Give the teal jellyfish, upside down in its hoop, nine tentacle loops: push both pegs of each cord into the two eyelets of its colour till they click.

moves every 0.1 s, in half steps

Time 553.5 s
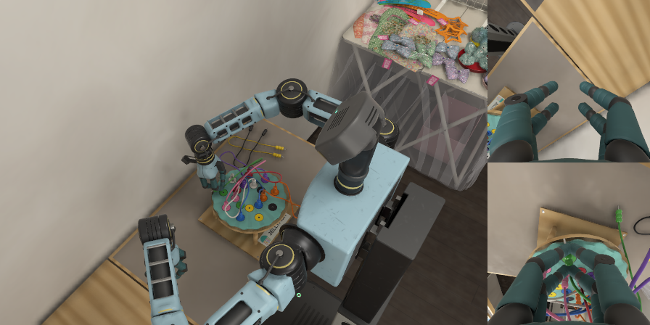C553 R478806463520598493533500594000t519498631i519506633m481505631r481495632e538734491 L450785378500600500402500481030t518523631i519477631m481477631r481523631e476732306

R504496500r500544457
R504480500
R504478500t499532475
Rt499529478i500455459m500459463r500542462
Rt499532475i500453454m500456458r500544457
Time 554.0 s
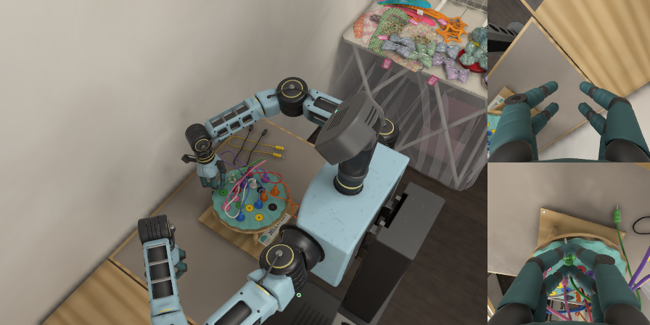C553 R478804463520598493533500594000t519498631i519507633m481505631r481495632e538733492 L449785378500600500402500481030t518523631i519477631m481477631r481523631e476732306

Rt500532475
hold
hold
hold
hold
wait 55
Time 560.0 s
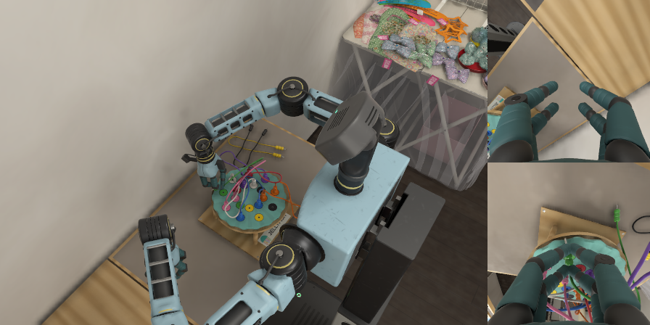C553 R478804463520598493533500594000t519498631i519507633m481505631r481495632e538732492 L450785378500600500402500481030t518523631i519477631m481477631r481523631e476732306

hold
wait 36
R502490502496500487500t500530477i500454457m500458461r500543460
R502480502489500472500t500528480i500456462m500460466r500540465
R506476499485500460500t500526482i500458466m500462470r500538469
R515478496484500454500t499525484i500460469m500464473r500536472
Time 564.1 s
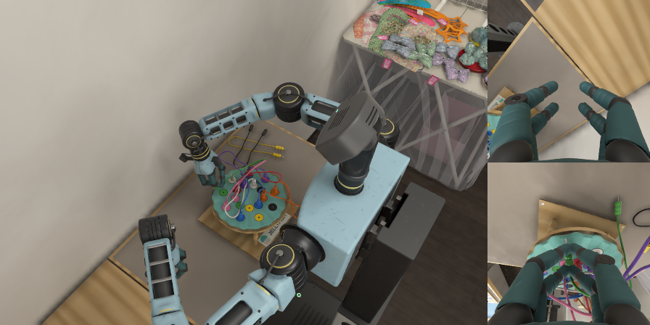C553 R479802463530595490533500594000t519498631i519507633m481505631r481495632e535734487 L450785378500600500402500481030t518523631i519477631m481477631r481523631e476732306

R523486493484500454500t499524485i500461471m500465474r500535474
R529492492485498458500t500523485i500462472m500466475r500534475
R527496493490498470500t500523485i500463473m500467476
Rt500523486i500464474m500468477r500533476
Rr500533477
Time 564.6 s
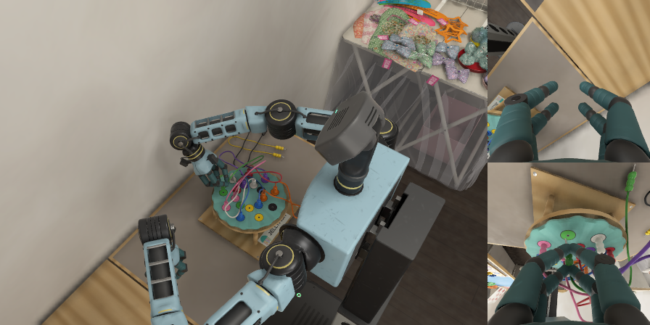C553 R483800461553583482533500595000t519498631i519507633m481505631r481495632e529739475 L450785378500600500402500481030t518523631i519477631m481477631r481523631e476732306

Rt500522486i500464475m500468478r500532477
hold
Ri500465475
Rm500469478
hold
Rr500532477
Rr500532478
hold
hold
hold
hold
hold
hold
hold
hold
hold
hold
hold
hold
hold
hold
hold
hold
hold
hold
hold
hold
Rt500522487
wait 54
R508502501
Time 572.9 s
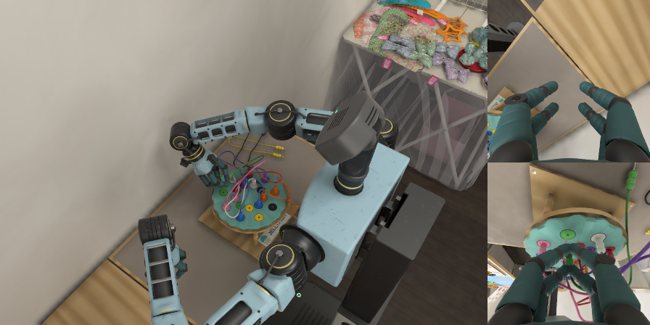C553 R483800461553583482532500595000t519497631i519507633m481505631r481495632e529739474 L450785378500600500402500481030t518523631i519477631m481477631r481523631e476732306

R510506501
R512510503
R512510503
R512510501
R512508501
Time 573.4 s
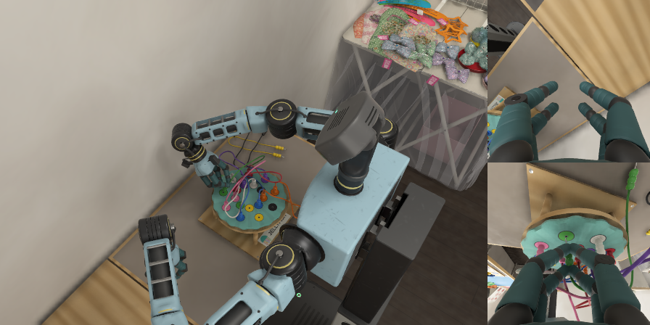C553 R484801462553583482532500595000t519497631i519507633m481505631r481495632e530740476 L450785378500600500402500481030t518523631i519477631m481477631r481523631e476732306

R512510499
R510510499
R506510499
R502508500
R500504500
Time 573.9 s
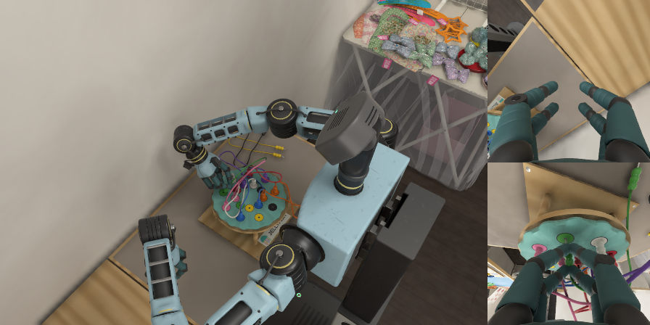C553 R485803462553583482532500595000t519497631i519507633m481505631r481495632e530741477 L450785378500600500402500481030t518523631i519477631m481477631r481523631e476732306

hold
hold
hold
hold
hold
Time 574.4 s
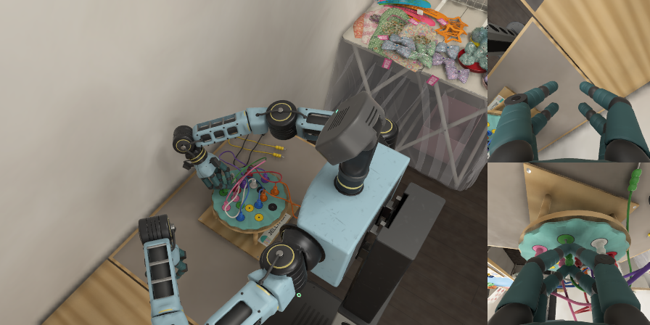C553 R485804462553583482532500595000t519497631i519507633m481505631r481495632e530741476 L450785378500600500402500481030t518523631i519477631m481477631r481523631e476732306

hold
hold
hold
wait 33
R492498501504500515500
R481496504509500527500t500518490i500470482m500474484r500526484
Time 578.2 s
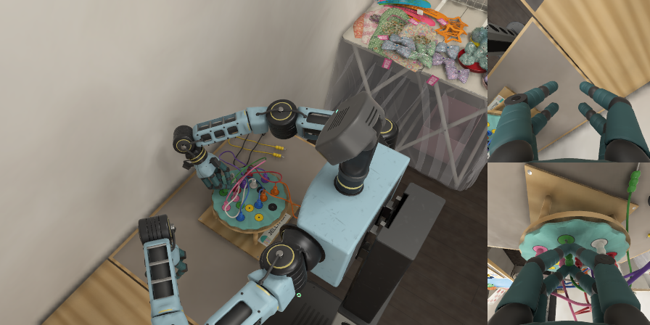C553 R484804462551584483532500595000t519497631i519507633m481505631r481495632e530741477 L450785378500600500402500481030t518523631i519477631m481477631r481523631e476732306

R473494505513500540500t500515492i500474485m500478488r500522487
R469494506515502544500t500513494i500478488m500481490r500519490
R475496503516502546500t500512494i500480489m500483491r500517491e533456562
R486496500514500546500t500511495i500482491m500485493r500515493e540458565
R498496498510500535500t499510495i500483491m500486493r500514493e534464553
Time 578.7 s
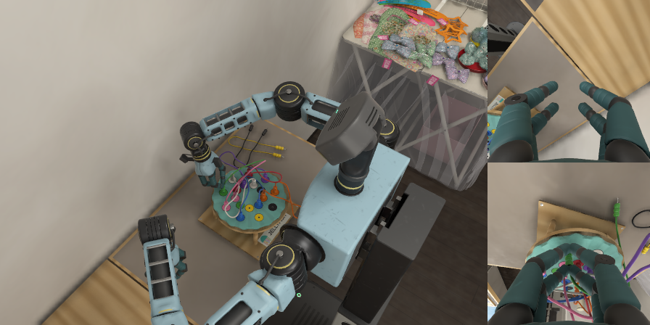C553 R478802463526596492533499595000t519497632i519507633m481506632r481494632e535733488 L449785378500600500402500481030t518523631i519477631m481477631r481523631e476732306

Rt500508496i500486493m500489495r500511495
hold
Ri500486494
hold
hold
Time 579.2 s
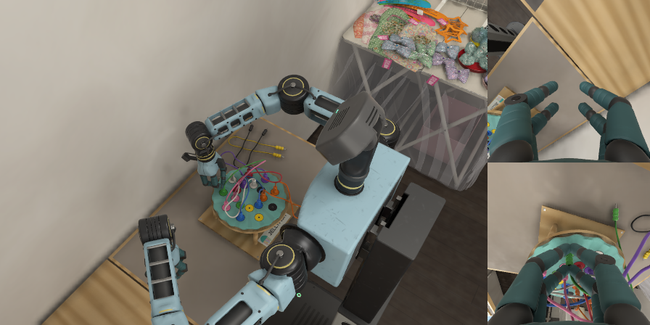C553 R479802463520598493533500594000t519497632i519508633m481507632r481494632e538730492 L450785378500600500402500481030t518523631i519477631m481477631r481523631e476732306

hold
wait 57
R502508500
R502516500
R500528502
R500538502
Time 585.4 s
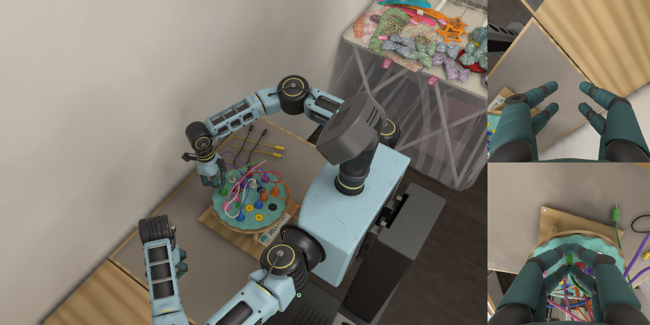C553 R479802463520598493533500594000t519497632i519508633m481507632r481494632e538731491 L450785378500600500402500481030t518523631i519477631m481477631r481523631e476732306

R500538502
Rm500489496
R502518502
R502506502
R504502502
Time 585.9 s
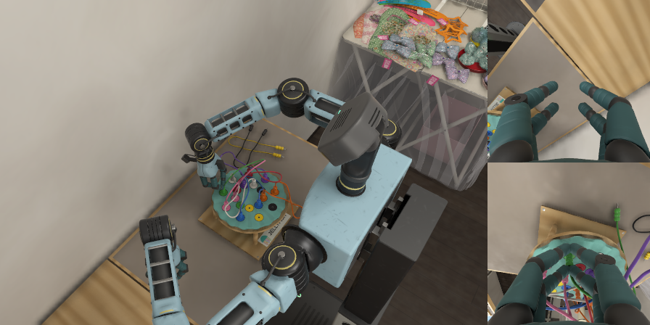C553 R479803462521597493533500594000t519497632i519508633m481507631r481494631e537732490 L450785378500600500402500481030t518523631i519477631m481477631r481523631e475732306

hold
hold
R504504500
hold
hold
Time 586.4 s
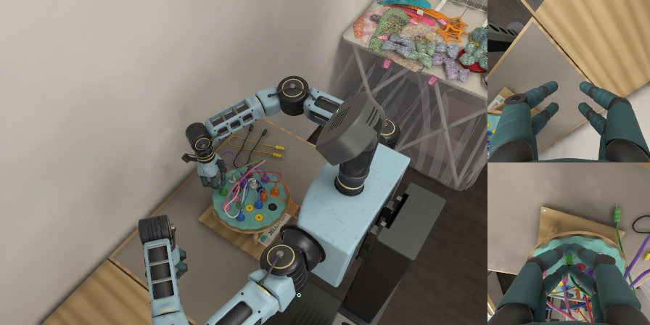C553 R479803463520598493533500594000t519497632i519508633m481506632r481494632e538731491 L450785378500600500402500481030t518523631i519477631m481477631r481523631e476732306

hold
hold
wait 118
R502502500r500511495
R502500500t500504498i500490495m500493497r500507497
R502496500t500495499i500499497m500502498r500499498
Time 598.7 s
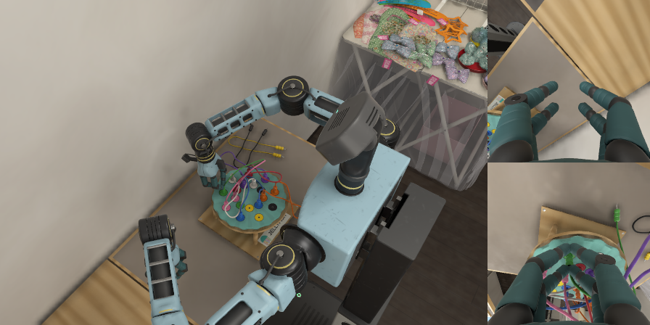C553 R479803462520598493533500594000t519496632i519508633m481507632r481493632e538731491 L450785378500600500402500481030t518523631i519477631m481477631r481523631e476732306

R502494502t500489499i500506497m500508499r500492499
R496488503501500504500t500490499i500507498m500509499r500492499
R485478506503500508500m500508500r500492500
R472458511504500513500m500504500r500496500
R460442517506500515500
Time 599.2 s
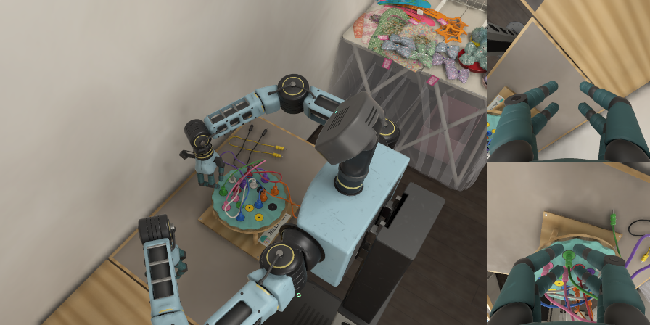C553 R475799464516599494533500594012t519486631i519514631m481516631r481485631e538730492 L450785378500600500402500481030t518523631i519477631m481477631r481523631e476732306

R447446536504504513500
R445468554505510511500m500499500
R461514572503514508500
R488558583503518508500
R514592584503520508500
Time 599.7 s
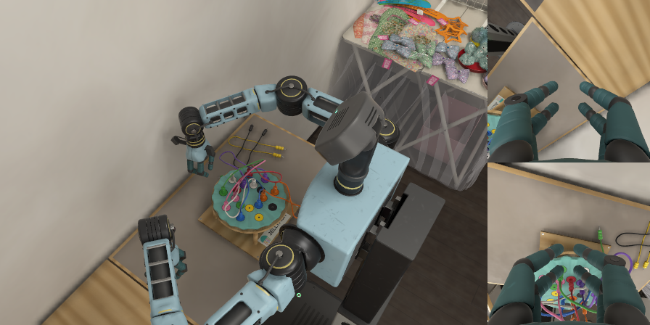C553 R467799475509599496540500592013t519485631i519515631m481515631r481485631e537729490 L449785378500600500402500481030t518523631i519477631m481477631r481523631e476732306

R532610581505522509500
R544616572505522509500
R552616567505522509500
R561602564503520508500
R569584563503518506500
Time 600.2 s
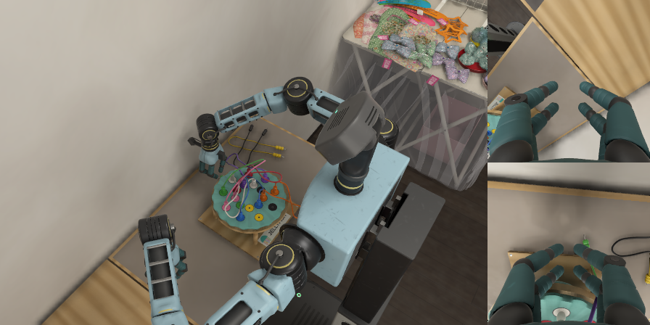C553 R475820489504600498553500585013t519485631i519515631m481515631r481485631e544738498 L450785378500600500402500481030t518523631i519477631m481477631r481523631e476732306

R566560554503514504500
R557540545502510502500
R539522529502506502500
hold
hold
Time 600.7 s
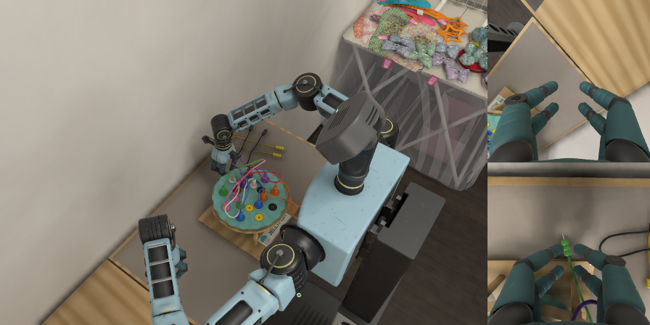C553 R484827496502600499557500582013t519485631i519515631m481515631r481485631e552740505 L450785378500600500402500481030t518523631i519477631m481477631r481523631e476732306

hold
hold
hold
R502516500
R502532500498498500500
R502540500
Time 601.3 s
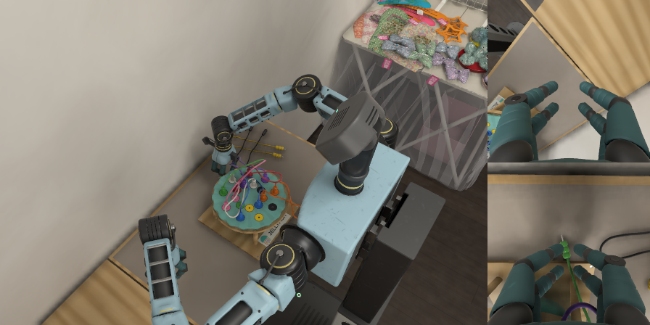C553 R484830496502600498557500582013t519485631i519515631m481515631r481485631e552741505 L450785378500600500402500481030t518523631i519477631m481477631r481523631e476732306

R502534498
R502526498500500500500
hold
R502508500
hold
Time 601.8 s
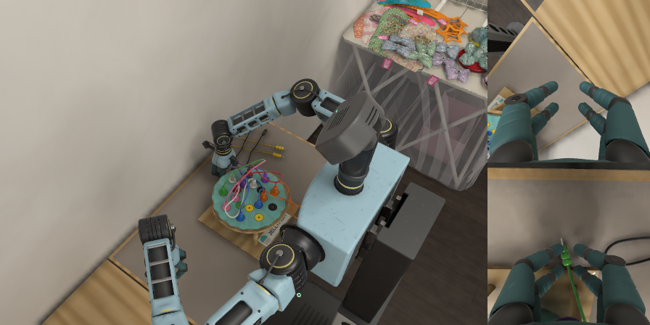C553 R484834496502600498557500582013t519485631i519515631m481515631r481485631e551744503 L450785378500600500402500481030t518523631i519477631m481477631r481523631e476732306

hold
Rt500504500i500496500m500496500r500504500
hold
Ri500496500r500504500
Rt500504500i500496500m500496500r500504500
Rt500504500i500496500m500496500r500504500
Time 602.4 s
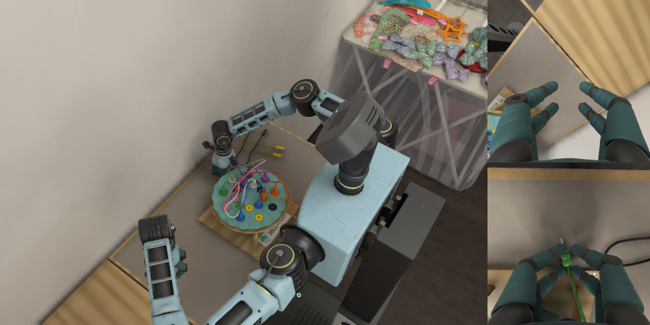C553 R484834496502600498557500582005t519490631i519511631m481511631r481489631e551745503 L450785378500600500402500481030t518523631i519477631m481477631r481523631e476732306

Rt500504500i500496500r500504500
Rt500504500i500496500m500496500r500505500
Rt500504500i500496500m500495500r500501500
Rt500504500i500495500
Rt499505500i500494500m500494499r500500499
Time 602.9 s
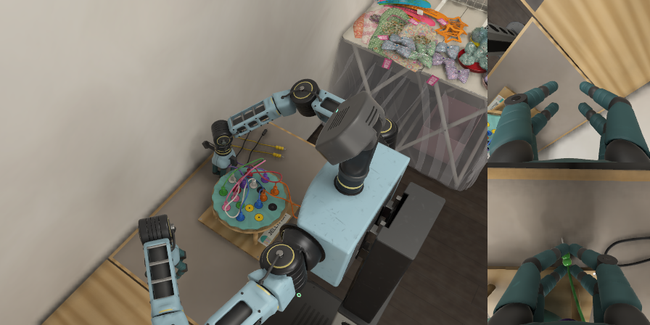C553 R484834496502600498557500582000t519494631i519507632m481509632r481490632e551745503 L450785378500600500402500481030t518523631i519477631m481477631r481523631e476732306

Rt499506500i500493499m500493499
Rm500493499
Rt500503499i500494498m500497499r500504499
Rt500511494i500481491m500485493r500518493
Rt500517490i500472484m500477486r500527487
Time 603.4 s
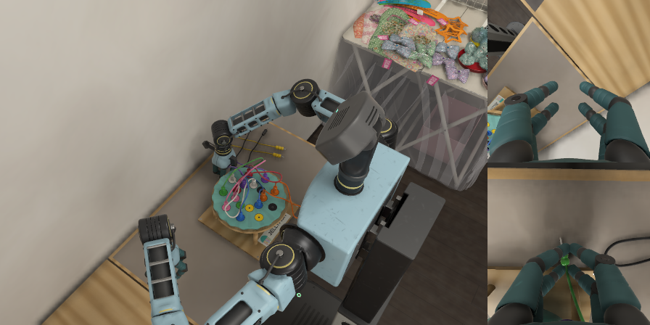C553 R484834496502600498557500582000t519496632i519507633m481505632r481489632e551745503 L450785378500600500402500481030t518523631i519477631m481477631r481523631e476732306

Rt500513493i500479489m500483491r500519492
hold
Rt500514493i500476487m500480489r500521490
Rt500516491i500473484m500477486r500524487
Rt500518490i500470482m500475484r500527485
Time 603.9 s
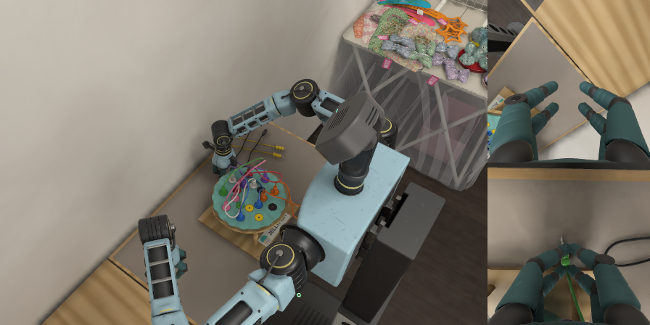C553 R484834496502600498557500582000t519497632i519507633m481505632r481490632e551745503 L450785378500600500402500481030t518523631i519477631m481477631r481523631e476732306

R504496500t500520488i500468479m500472481r500530482
R504476500498504498500t500521486i500465476m500470479r500532480
R504452502498512498500t500522486i500464475m500469478r500532479e503472508
R503428504495524493500t500520488i500467478m500472481r500529482e503458508
R505412507493536491500t500522487i500464475m500470479r500531480e503456510
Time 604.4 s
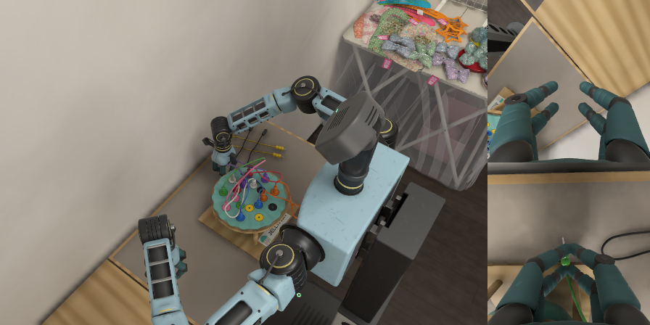C553 R484829496503600497561500579000t519497631i519507633m481504631r481492631e551741504 L450785378500600500402500481030t518523631i519477631m481477631r481523631e476732306

R507406507489544489500
R507408507487546488500
R507432505489536491500
R506460503
hold
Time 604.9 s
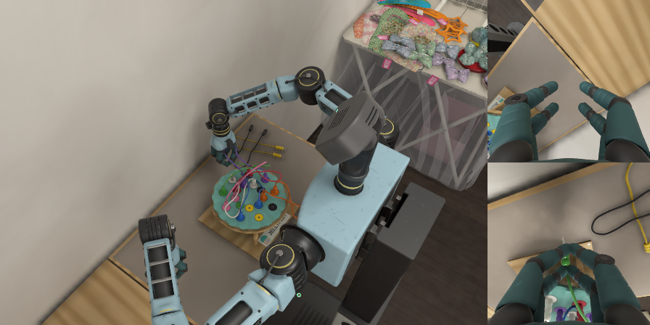C553 R485815497508599490578501562000t519497631i519507633m481504631r481492631e553735506 L450785378500600500402500481030t518523631i519477631m481477631r481523631e476732306

hold
hold
hold
hold
hold
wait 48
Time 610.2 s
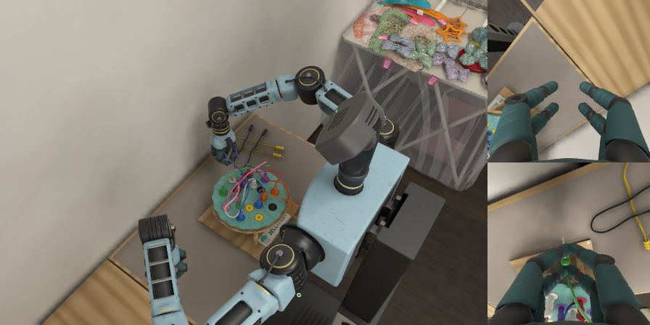C553 R485814497508599488580500560000t519497631i519507633m481504631r481492631e553735506 L450785378500600500402500481030t518523631i519477631m481477631r481523631e476732306

hold
hold
hold
hold
hold
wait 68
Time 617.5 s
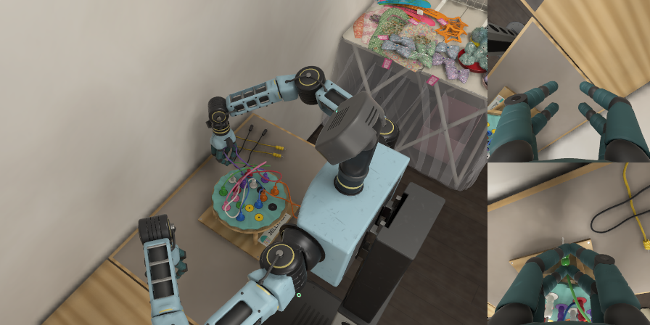C553 R485814497508599488580500560000t519497631i519507633m481504631r481492631e553735506 L450785378500600500402500481030t518523631i519477631m481477631r481523631e476732306

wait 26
Rm500470479
hold
hold
hold
hold
hold
hold
hold
hold
hold
hold
hold
hold
hold
hold
hold
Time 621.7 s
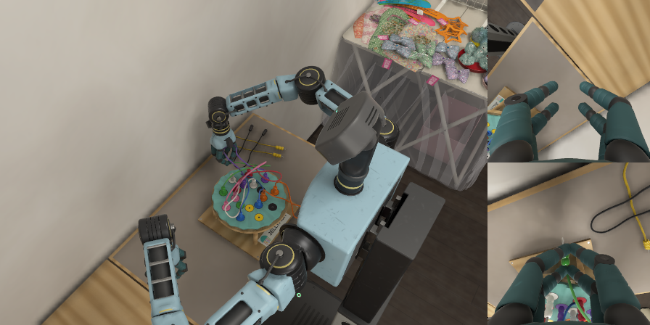C553 R485814497508599488580500560000t519497631i519507633m481504631r481492631e553735506 L450785378500600500402500481030t518523631i519477631m481477631r481523631e476732306

hold
hold
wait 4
R504476500500506500500
R504452502498514498500
R506430503496526498500
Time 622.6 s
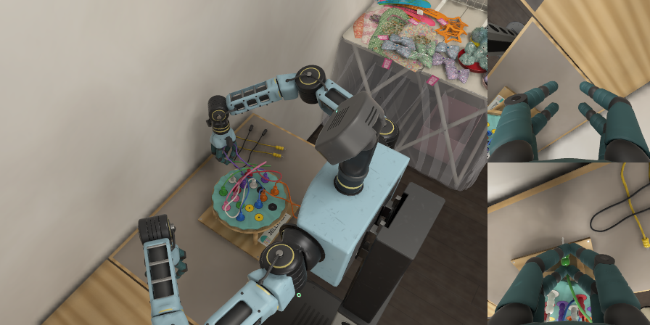C553 R485811497508599488581500558000t519497631i519507633m481504631r481492631e554733507 L450785378500600500402500481030t518523631i519477631m481477631r481523631e476732306

R507422505493538495500
R507418505491546495500
R509418505489550495500
R510418503488552497500
R510420503488552497500
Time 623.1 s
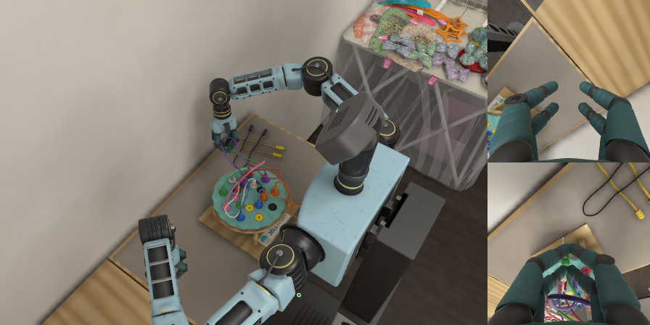C553 R486796498506598480595500533000t519497631i519507633m481504631r481492631e558727509 L450785378500600500402500481030t518523631i519477631m481477631r481523631e476732306

R510420503488552497500
R510420501488552497500
R512420497488552499500
R515420492488552499500
R516422484488552501500e541468513
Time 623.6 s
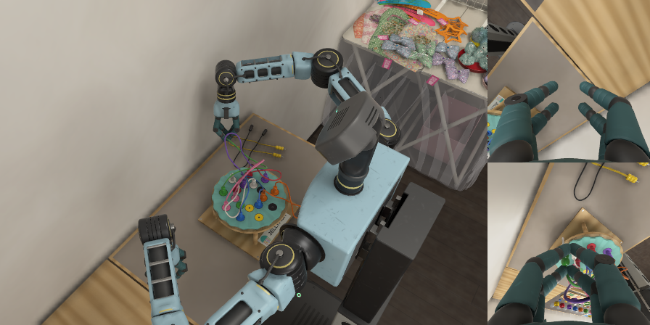C553 R487780498499596472600500498000t519497631i519507633m481504631r481492631e564722512 L450785378500600500402500481030t518523631i519477631m481477631r481523631e476732306

R517426474488552501500e543466511
R521432464488554503500
R524438453488554503500
R525444443488552503500
R526452435487552504500
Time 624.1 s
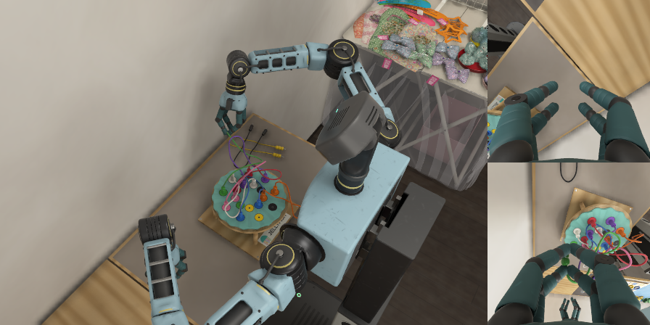C553 R490767491487594468593500463000t519497631i519507633m481504631r481492631e574716515 L450785378500600500402500481030t518523631i519477631m481477631r481523631e476732306

R529462427489552505500
R530470423489552505500
R530480417489552507500
R531488415489552507500
R531498415489552507500
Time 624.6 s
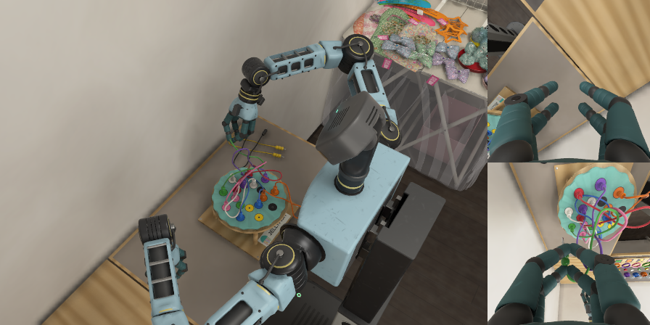C553 R495762476472591469574501433000t519497631i519507633m481503631r481492631e584713516 L450785378500600500402500481030t518523631i519477631m481477631r481523631e476732306

R531506413489552509500e525476495
R529514413491552509500e513472492
R529520415491552509500
R526530417493552509500
R524538420493552509500
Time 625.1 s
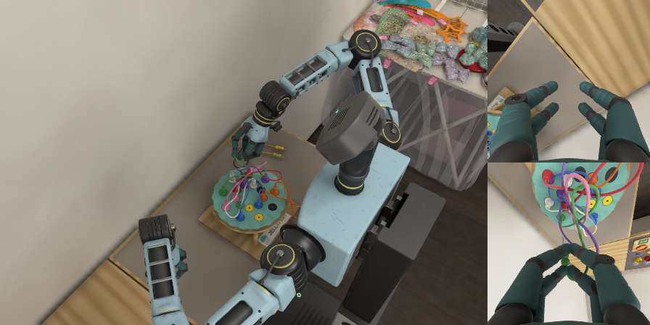C553 R499764461458588477550501413000t519497631i519507633m481503631r481492631e586707515 L450785378500600500402500481030t518523631i519477631m481477631r481523631e476732306

R519548428495552511500
R514558437495552511500
R508568453495554511500
R500574466497552512500e409532487
R495580475497548512500e410614507
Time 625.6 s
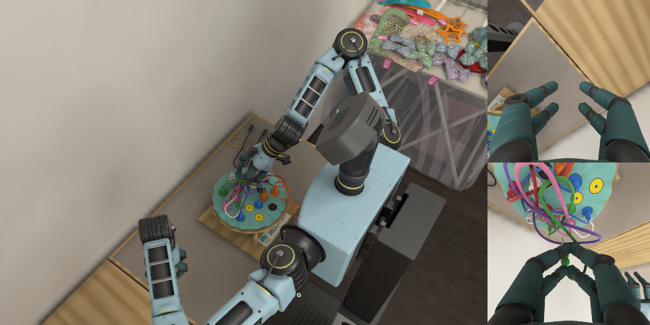C553 R501776449446584493513501401000t519497631i519507633m481503631r481492631e574704511 L450785378500600500402500481030t518523631i519477631m481477631r481523631e476732306

R490580481497544512500e424700515
R487586488497538512500e450732512 Le498504502
R487594494497530508500e474714495
R488592497e494668483
R493582495e506624483
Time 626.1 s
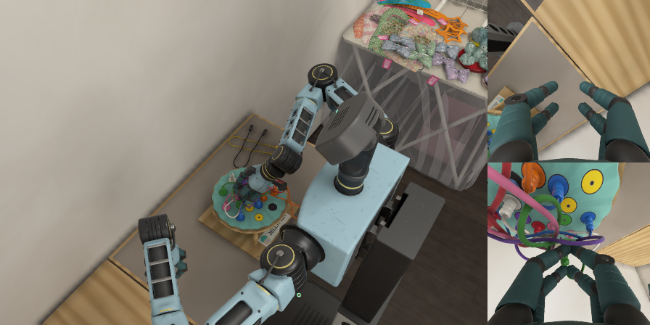C553 R498791446441581504492499400000t519497631i519507633m481503631r481492631e563740512 L450785378500600500402500481030t518523631i519477631m481477631r481523631e476732306

R495560495502504502500e510584487
R496538500e509550491
hold
R500510502
hold
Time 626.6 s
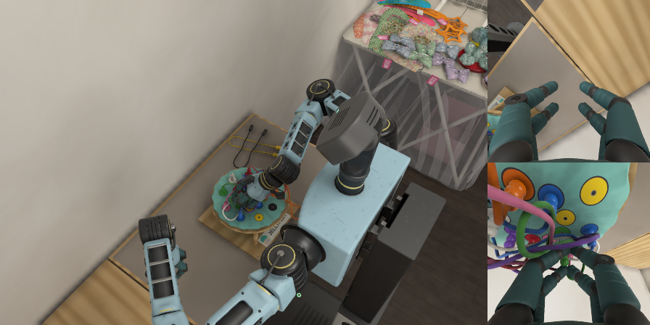C553 R497800445440580506489500401000t519497631i519507633m481503631r481492631e564751510 L450785378500600500402500481030t518523631i519477631m481477631r481523631e476732306

hold
hold
hold
hold
hold
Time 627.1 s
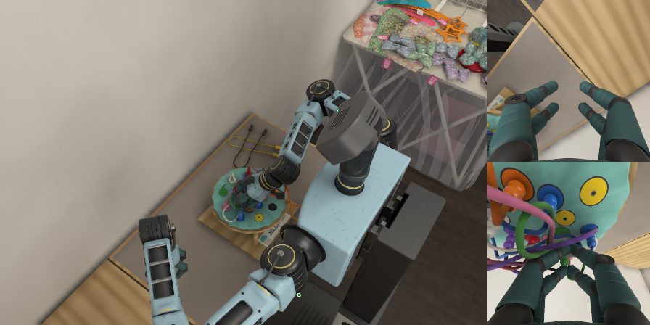C553 R497800445440580506489500401000t519497631i519507633m481503631r481492631e564751510 L450785378500600500402500481030t518523631i519477631m481477631r481523631e476732306

hold
hold
hold
R501508504488500501500e526516505
R500514504480500502500e545530510
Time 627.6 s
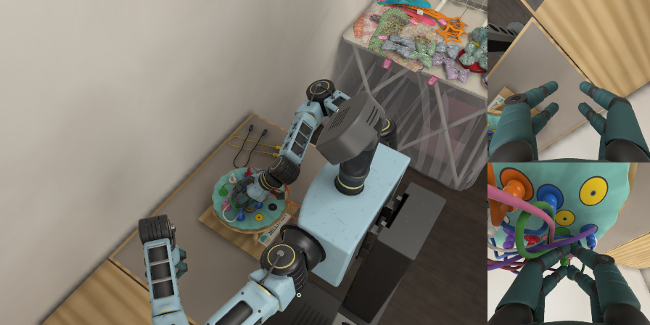C553 R497800445440580506489499401000t519497631i519507633m481503631r481492631e565751510 L450785378500600500402500481030t518523631i519477631m481477631r481523631e476732306

R501514506480500502500e547530510
hold
R501506504
hold
hold
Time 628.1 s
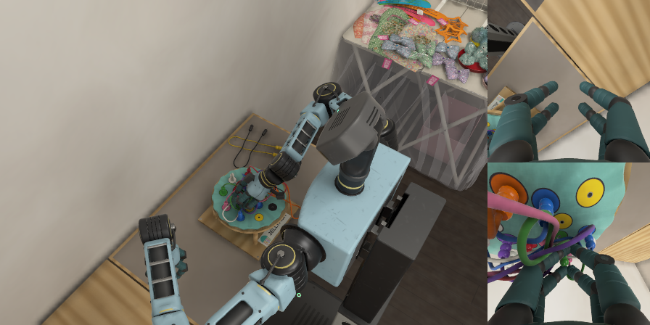C553 R497802445440580498489490401000t519497631i519507633m481503631r481492631e570755511 L450785378500600500402500481030t518523631i519477631m481477631r481523631e476732306

hold
hold
hold
R494504501
R488504503
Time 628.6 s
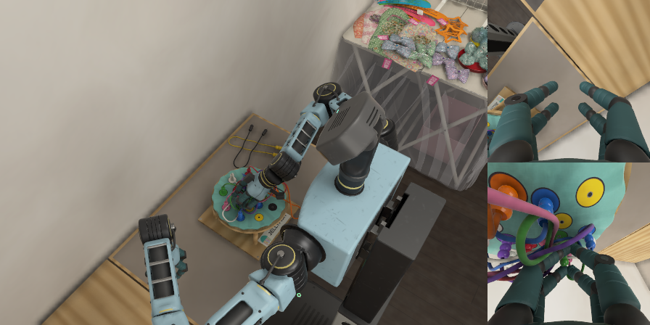C553 R497802445440580498489490401000t519497631i519507633m481503631r481492631e570755511 L450785378500600500402500481030t518523631i519477631m481477631r481523631e476732306

R482504502
R480504502
R484502502
hold
hold
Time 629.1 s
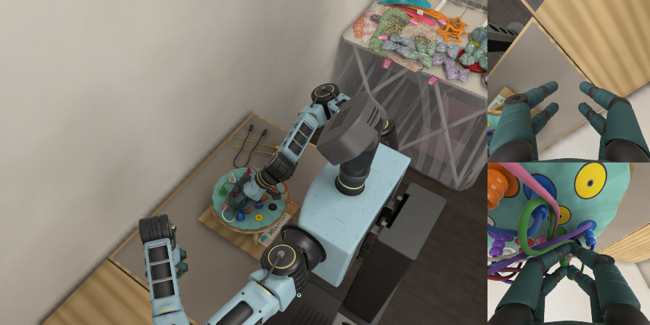C553 R494802445440580498489490401000t519497631i519507633m481503631r481492631e569755510 L450785378500600500402500481030t518523631i519477631m481477631r481523631e476732306

R496502503
hold
hold
R503480504
R513456508
R523420509e508458517
